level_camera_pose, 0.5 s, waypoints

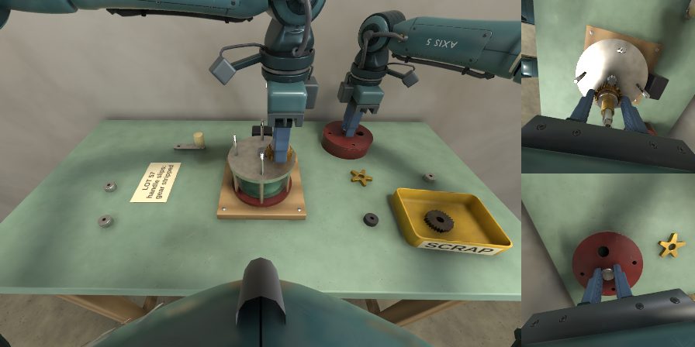R 222 306 457, 0 100 0, -1 0 -100, 21. L 33 232 296, 0 100 0, 1 0 100, 48. Base. Head 0 46. Camera 356, 0 72 70, 100 0 0
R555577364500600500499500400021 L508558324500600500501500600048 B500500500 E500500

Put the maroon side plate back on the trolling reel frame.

R555577364500600500499500400000 L508539324500600500500500600048
